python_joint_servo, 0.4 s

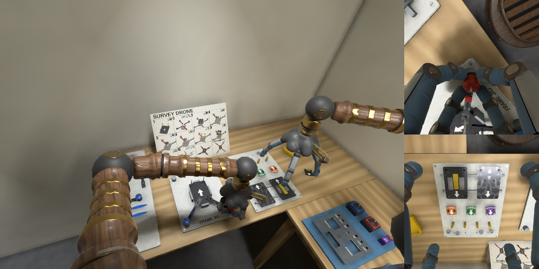R joints 82 90 -95 134 86 -87 7, 475 -381 230, 0 0 -100, 71 71 0, 195, tips 0 -110 179, 109 0 179, 0 109 179, -109 0 179. L joints 10 71 -105 111 67 -84 110, 443 -128 46, 1 2 -100, -100 -10 -1, 30, tips 0 24 178, 25 0 178, 0 -25 178, -24 0 178. Torso joints 429. Base. Camera 116 170 852, 68 -28 -68, -33 -94 6
right.servo_j([1.429, 1.563, -1.657, 2.335, 1.501, -1.514, 0.123])
right.gripper.move(0.195)
right.move_thumb(0.000, -0.110, 0.179)
right.move_index(0.109, 0.000, 0.179)
right.move_middle(0.000, 0.109, 0.179)
right.move_ring(-0.109, 0.000, 0.179)
left.servo_j([0.176, 1.245, -1.834, 1.929, 1.164, -1.467, 1.918])
left.gripper.move(0.030)
left.move_thumb(0.000, 0.024, 0.178)
left.move_index(0.025, 0.000, 0.178)
left.move_middle(0.000, -0.025, 0.178)
left.move_ring(-0.024, 0.000, 0.178)
torso.move(0.429)
base.move(0.000, 0.000, 0.000)

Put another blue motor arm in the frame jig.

left.servo_j([0.176, 1.246, -1.832, 1.929, 1.166, -1.468, 1.917])
left.gripper.move(0.041)
left.move_thumb(0.000, 0.030, 0.179)
left.move_index(0.031, 0.000, 0.178)
left.move_middle(0.000, -0.031, 0.178)
left.move_ring(-0.030, 0.000, 0.179)
